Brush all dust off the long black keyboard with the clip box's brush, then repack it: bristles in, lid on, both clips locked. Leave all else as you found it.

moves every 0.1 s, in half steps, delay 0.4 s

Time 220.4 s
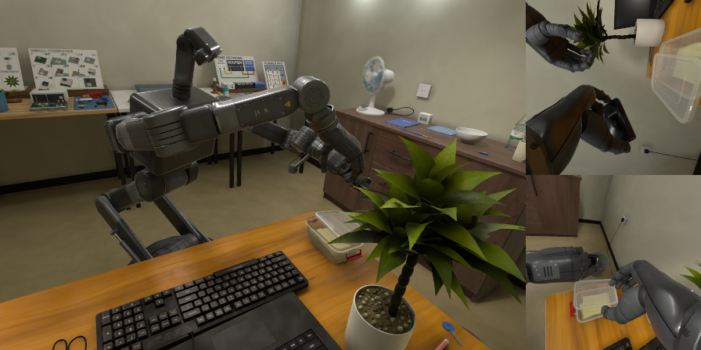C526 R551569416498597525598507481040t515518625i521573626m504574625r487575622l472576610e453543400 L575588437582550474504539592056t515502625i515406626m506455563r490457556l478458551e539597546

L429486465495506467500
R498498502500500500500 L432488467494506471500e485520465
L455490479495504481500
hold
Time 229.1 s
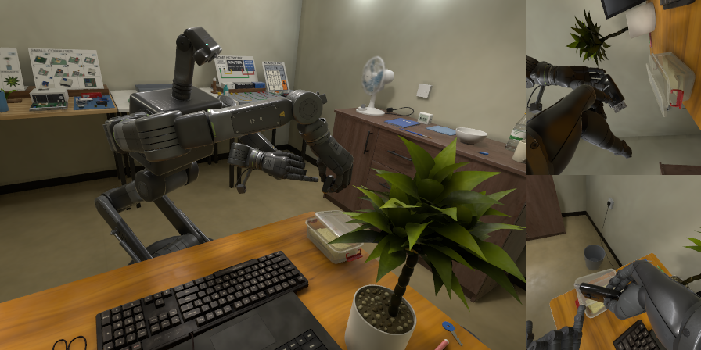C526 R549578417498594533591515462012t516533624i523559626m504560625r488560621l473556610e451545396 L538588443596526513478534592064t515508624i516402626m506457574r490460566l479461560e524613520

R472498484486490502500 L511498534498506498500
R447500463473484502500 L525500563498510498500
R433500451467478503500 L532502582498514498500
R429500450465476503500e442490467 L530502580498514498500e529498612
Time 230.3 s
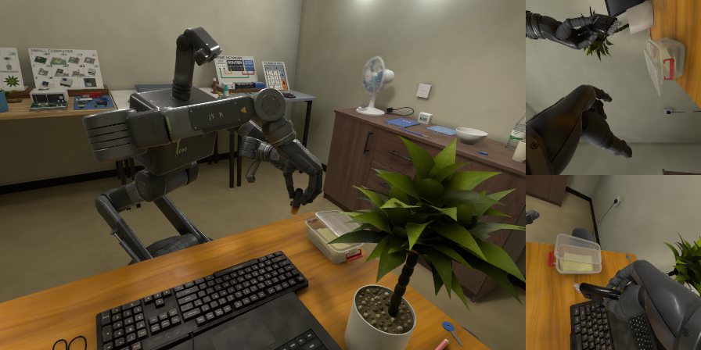C526 R525580398492599491599506484012t516533624i523559626m504560625r488560621l473556610e431543386 L545589459597524504488535593066t515508624i516398625m506457574r490460566l479461560e530614543

R427516450465478505500e426518482
R429518448465478503500e423522486
R429522450467478503500e421526490
R429524448467478503500
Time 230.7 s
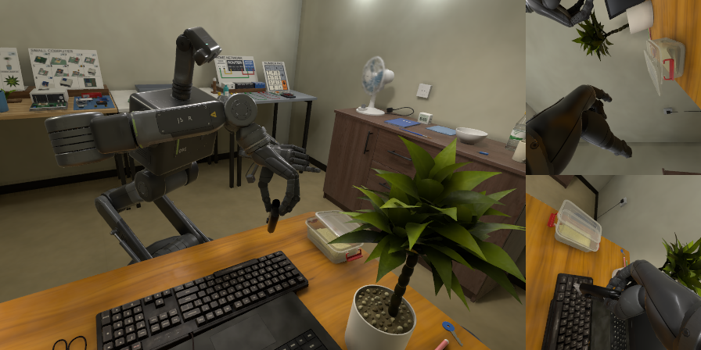C526 R511582386494594466600506499012t516533624i523559626m504560625r488561621l473556610e417544381 L545589459597524504488535593066t515508624i516398625m506457574r490460566l479461560e530614542

R427526448465478505500
R429526450465478505500
R429526450467478503500t501527489i497481492 L500498502
R429528448467478503500
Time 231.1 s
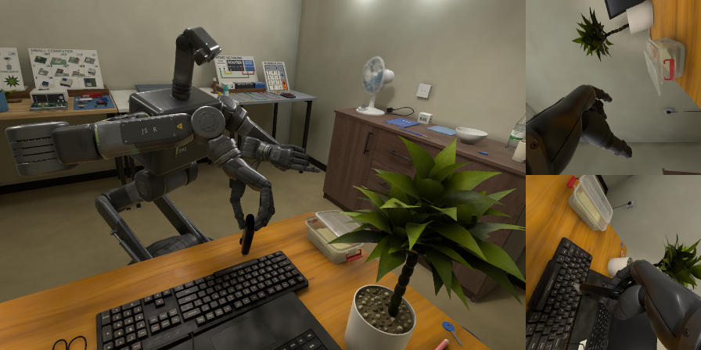C526 R497586375499583445599510512012t516533624i523559626m504560625r488561621l473556610e401548378 L544589459597524504488535593066t515508624i516398625m506457574r490460566l479461560e530614543

R427530448465478503500
R427530448465478503500
R427530448465476503500
R427530446465476503500
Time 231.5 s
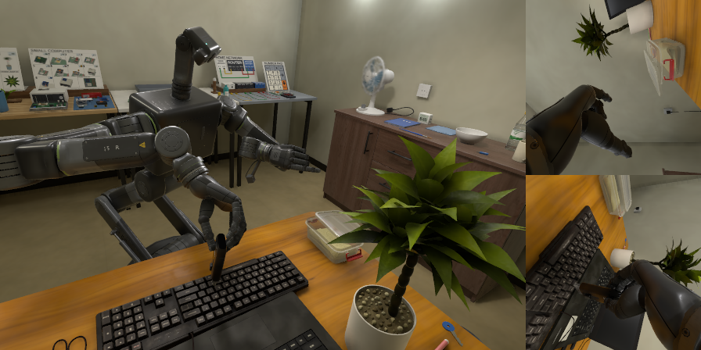C526 R483591363507568427596516524012t516533624i522560626m504560625r488560621l473556610e383556379 L544589459597524504488535593066t515508624i516398625m506457574r490460566l479461560e530614543

R427530446465478503500
R431528449467480503500
R454516469479486503500e456518534
R480504487e482510513
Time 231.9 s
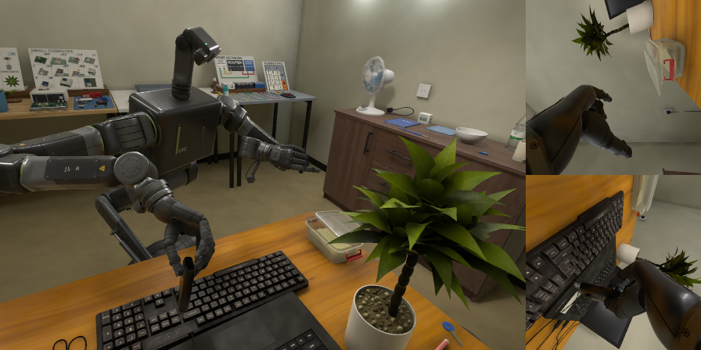C526 R469597352519549415591525534012t516533624i521560626m504560625r488560621l473556610e364565385 L544589459597524504488535593066t515508624i516398625m506457574r490460566l479461560e530614543

Re498504502
hold
hold
hold
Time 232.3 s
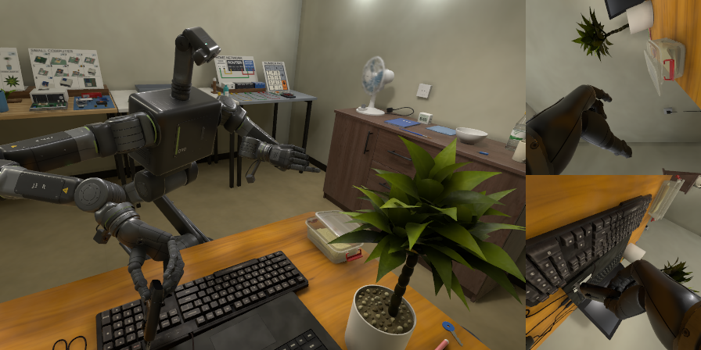C526 R458602343529533410586533540012t516533624i521560626m504560625r488560621l473556610e350570394 L544589459597524504488535593066t515508624i516398625m506457574r490460566l479461560e530614543

hold
R501496504
hold
L499498504
R502496502
hold
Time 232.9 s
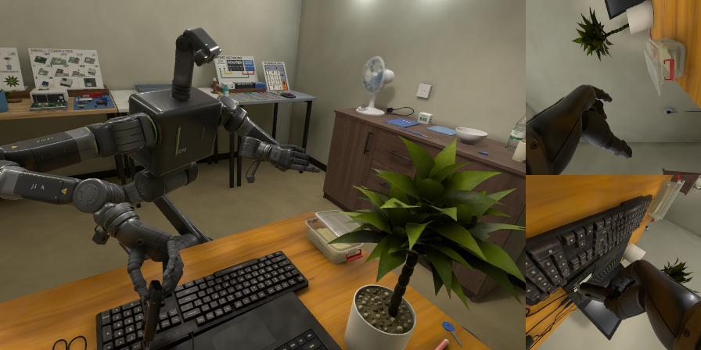C526 R458601343529534410585533540012t516533624i521560626m504560625r488560621l473556610e349571394 L544589459597524504488535593066t515508624i516398625m506457574r490460566l479461560e530614542

hold
R497502504498502498500
R497510506498504498500
R497528506
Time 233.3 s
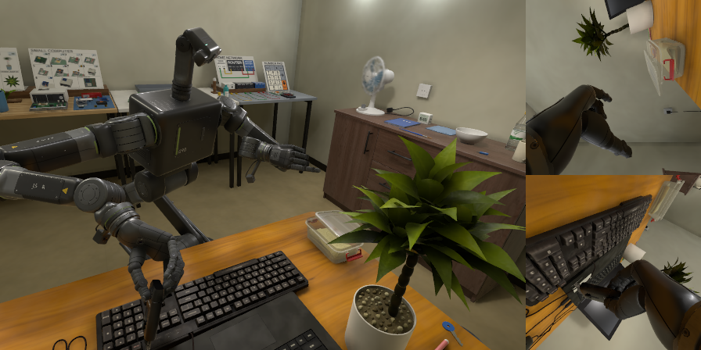C526 R458601343529534410585533540012t516533624i521560626m504560625r488560621l473556610e350571394 L544589459597524504488535593066t515508624i516398625m506457574r490460566l479461560e530614542

R503538505
R522528514
R544508527
R557500535
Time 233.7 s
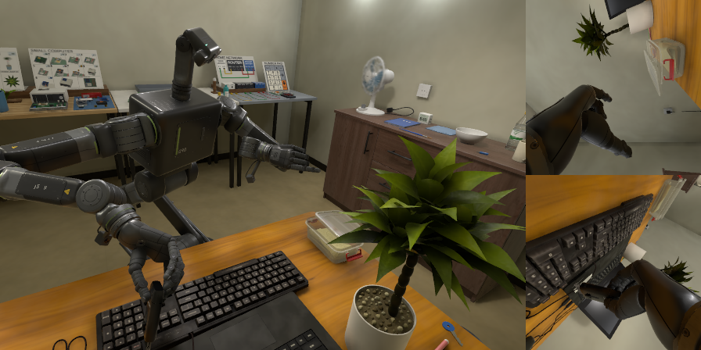C526 R458603344528533410586533538012t516533624i521560626m504560625r488560621l473556610e350571394 L544589459597524504488535593066t515508624i516398625m506457574r490460566l479461560e530614542

R559500536
R559500536e560480463
R555494535t504527489e560476467
R537476524
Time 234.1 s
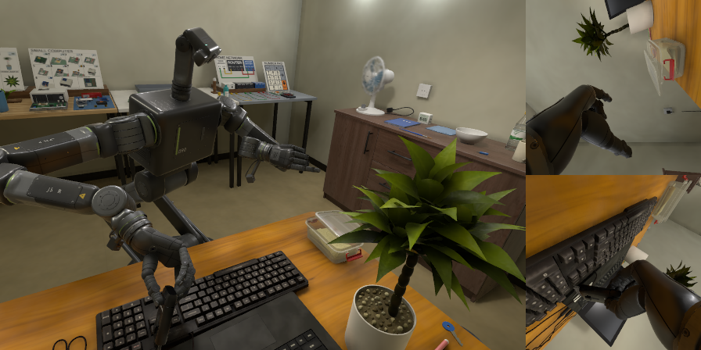C526 R464608347527532409586533538012t515533624i521559626m504561625r487562622l473556610e353570391 L544589459597524504488535593066t515508624i516398625m506457574r490460566l479461560e530614542

R509462507
R466466485
R431482465
R410494454
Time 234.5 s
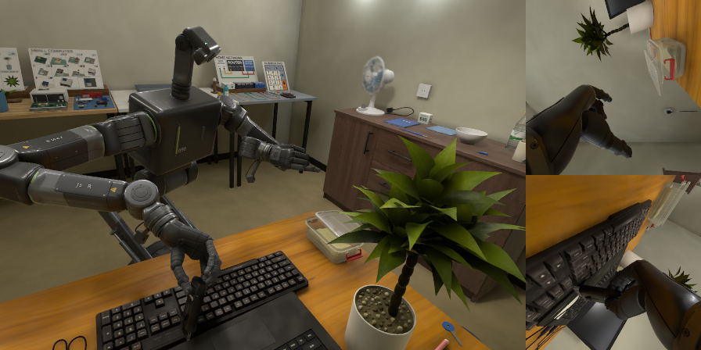C526 R475607353527533409586533538012t515533624i521559626m504561625r487562622l473556610e365566384 L544589459597524504487535593066t515508624i516398625m506457574r490460566l479461560e530614543

R416498454
R446516471
R481532491
R520528513
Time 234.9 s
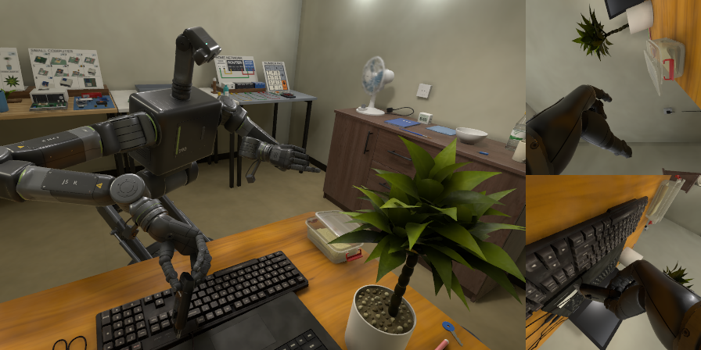C526 R467603349527533410587533538012t516532624i521559626m504560625r488561621l473556610e359567387 L544589459597524504488535593066t515508624i516398625m506457574r490460566l479461560e530614543

R546510527
R559500536
R559498536
R559498536
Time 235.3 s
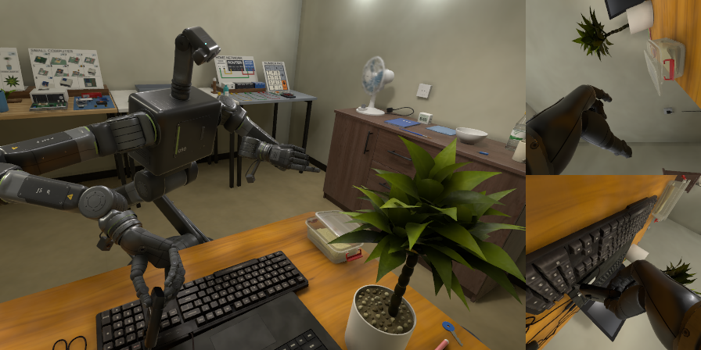C526 R458607344528533410586533538012t516532624i521559626m504560625r488561621l473556610e350571394 L544589459597524504488535593066t515508624i516398625m506457574r490460566l479461560e530614543

R555496535t505527489m500492497
R537478524
R508462513
R457466516
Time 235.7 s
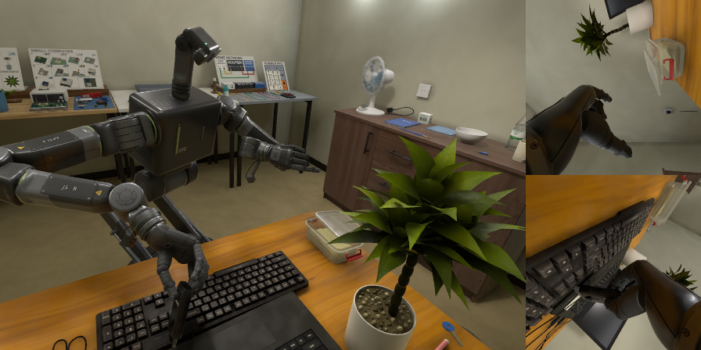C526 R470608350527532409586533538012t515532624i521559626m504560625r487562622l473556610e359568387 L545589459597524504487535593066t515508624i516398625m506457574r490460566l479461560e530614543

R411482525496500497500
R388494533494500497500e384550579
R392502532494500497500e391552590
R430520521e433540564
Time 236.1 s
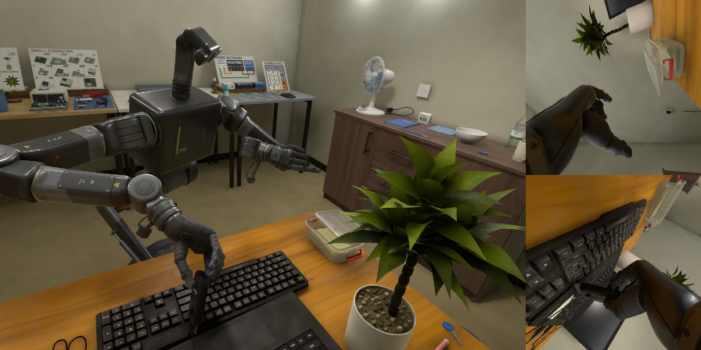C526 R475604354527533410586533538012t517532624i521559626m504560625r488560621l473556610e366565384 L545589459597524504487535593066t515508624i516398625m506457574r490460566l479461560e530614543

R476530512
R518528515
R543510523
R554500531
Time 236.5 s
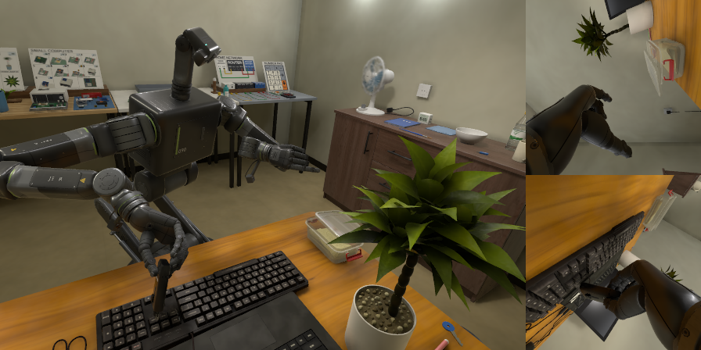C526 R454603359528530409587532537012t517532624i521559626m504560625r488560621l473556610e346574397 L544588459597524504488535593066t515508624i516398625m506457574r490460566l479461560e530614542

R554496531
R535480522
R511464508502500502500
R482466475506502511500
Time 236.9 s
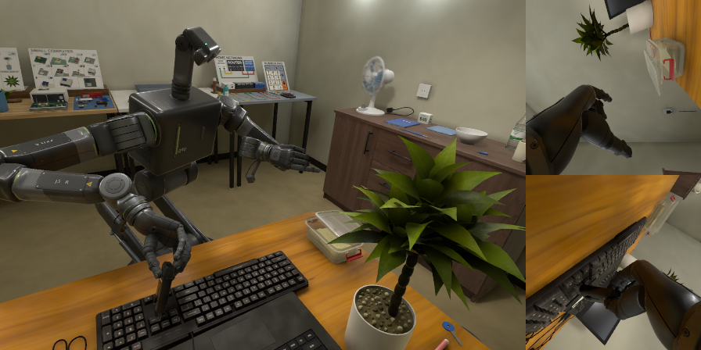C526 R458608363528529409587533537012t516532624i521559626m504560625r488561621l473556610e347574397 L544589459597524504487535593066t515508624i516398625m506457574r490460566l479461560e530614543

R462482445511504522500
R453494428514504528500
R451496426513502530500
R449496425513504530500
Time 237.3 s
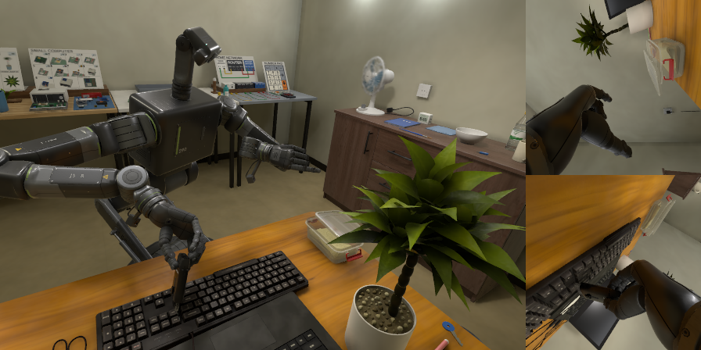C526 R464604365527531409587534537012t517532624i521559626m504560625r488560621l473556610e355570390 L545589459597524504487535593066t515508624i516398625m506457574r490460566l479461560e530614543

R451494427513504530500
R451496427515504531500
R456496432514504528500
R470496457507502519500t502527488i498480491r500499500
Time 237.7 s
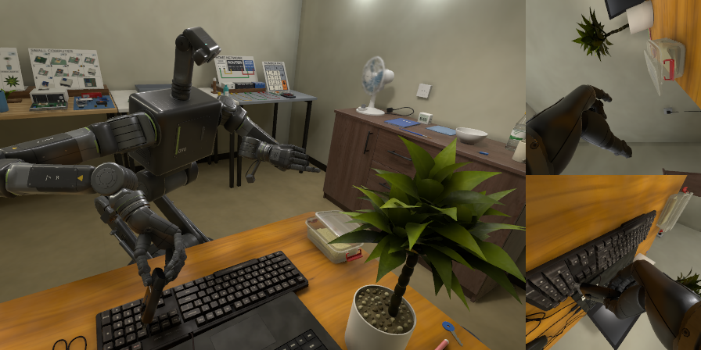C526 R454603351518543412580546539012t517532624i521559626m504560625r488560621l473556610e352571392 L544589459597524504488535593066t515508624i516398625m506457574r490460566l479461560e530614543

R488496484
hold
Rt501526489i503480492r500497499
hold
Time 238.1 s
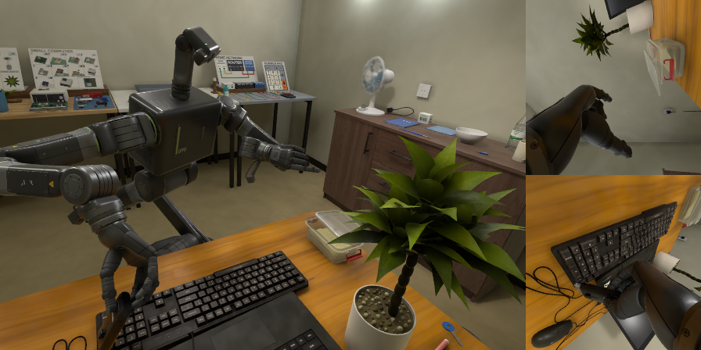C526 R444604337506554416571557542012t517532624i521559626m504560625r488560621l473556610e354569391 L544589459597524504488535593066t515508624i516398625m506457574r490460566l479461560e530614543

R500502502501498504500
R500512502502494512500
R500518502503490521500
R500522502503488523500t500526489i499479491
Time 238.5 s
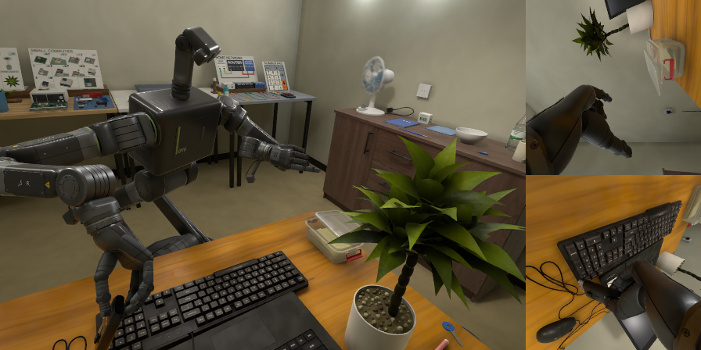C526 R444604336505554416569558542012t517533623i518561626m504559625r488558621l473556610e355569390 L544589459597524504488535593066t515508624i516398625m506457574r490460566l479461560e530614543

R522516514501490518500
R559508536500494510500
R591498553e573470463
R602496559e584464465
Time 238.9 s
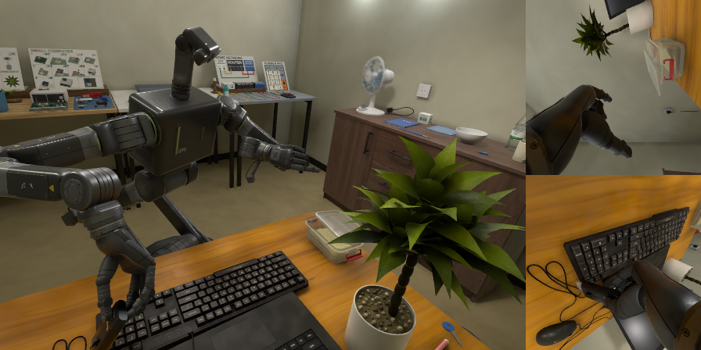C526 R444606336504556417563563545012t517533624i521560626m504559625r487558621l473556610e357568389 L544589459597524504488535593066t515508624i516398625m506457574r490460566l479461560e530614543

R602496560e588464469
R600498560e593466474
R600498558
R602496559
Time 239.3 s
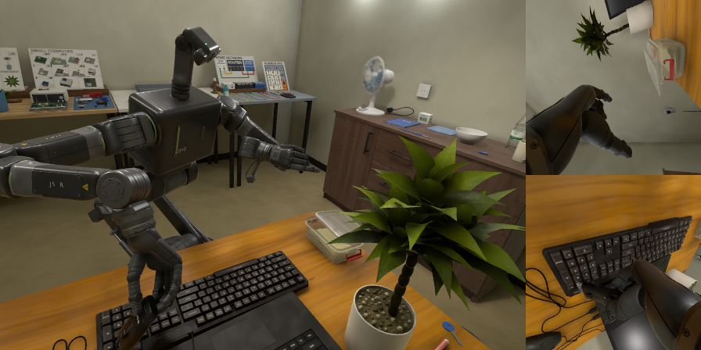C526 R456609343503557418555568549012t516533623i518560626m504559625r487558621l473556610e367564383 L544589459597524504487535593066t515508624i516398625m506457574r490460566l479461560e530614543

R602496560
R602498560t500526490
R602498559
R602498559e609484513
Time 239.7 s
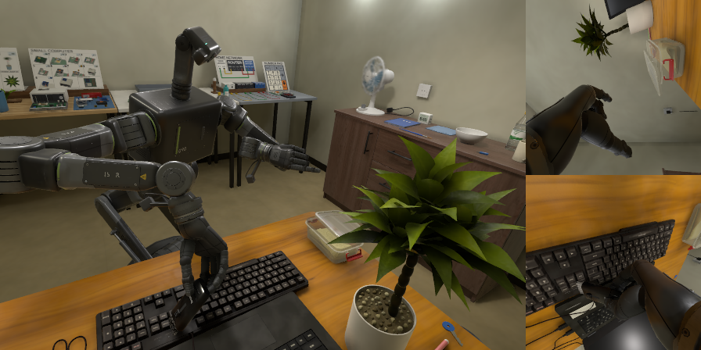C526 R477609354503557418555568549012t516533623i518560626m504559625r487558621l473556610e385557378 L544589459597524504487535593066t515508624i516398625m506457574r490460566l479461560e530614543

R602496559e610486521
R602496559e611488529
R600496560500500498500e604496534 L500496502500500500500
R600496560503500494500e599498540
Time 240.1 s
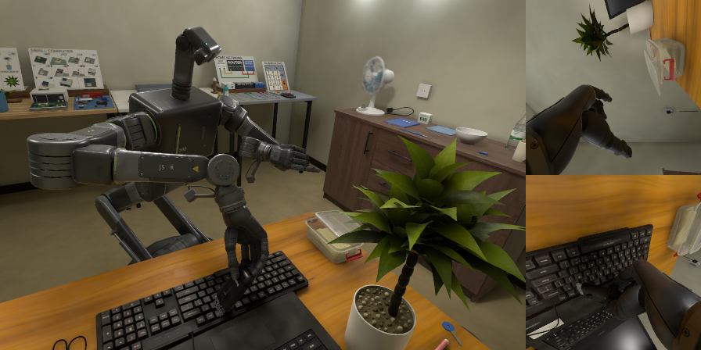C526 R497609365503557418555568548012t515533624i518560626m504559625r487559621l473556610e407554377 L544589459597524504487535593066t515508624i516398625m506457574r490460566l479461560e530614543

R602492559505498491500
R599490556508498485500
R585492550508500485500
R563494538504500490500 L498498502
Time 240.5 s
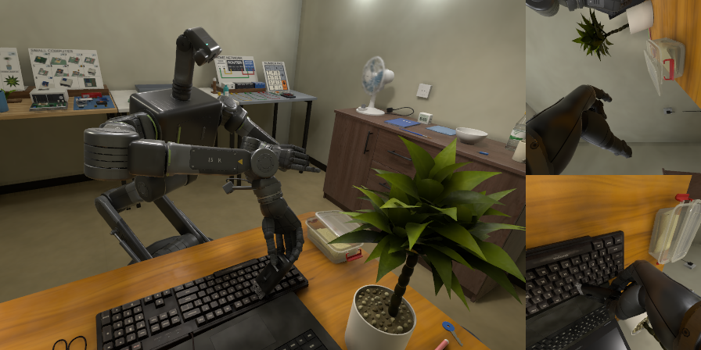C526 R518609377503557418556567549012t514532624i518559625m504559625r487559621l473556610e429551383 L544589459597524504487535593066t515508624i516398625m506457574r490460566l479461560e530614542

R535488522
R513470508
R478466488
R435478465e439486462
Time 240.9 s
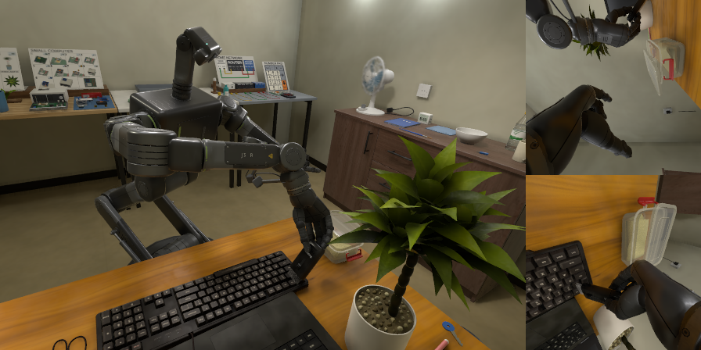C526 R537608387507561421561560552012t514532624i518559625m504559625r487559621l473556610e445552391 L545589459597524504487535593066t515508624i516398625m506457574r490460566l479461560e530614542

R401494446500500502500e411490448
R390500440499500504500e399498448
R390500440497500504500e400500456
R392498443497500504500
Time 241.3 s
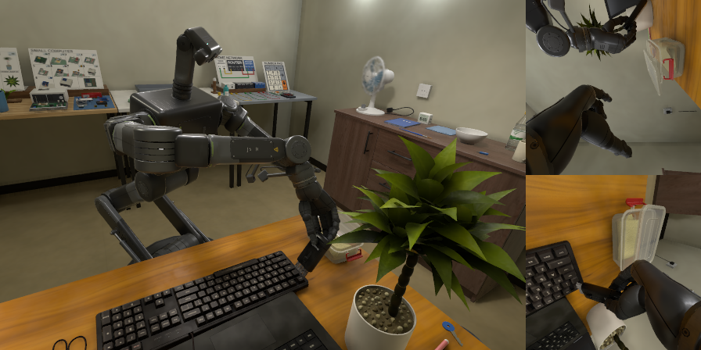C526 R537603387508560421561560552012t514532624i518559625m504559625r487559621l473556610e448551393 L545589460597524504487535593066t515508624i516398625m506457574r490460566l479461560e530614542

R392498443
R394500443499500504500
R392500443497502504500
R392498443497502504500e394512492
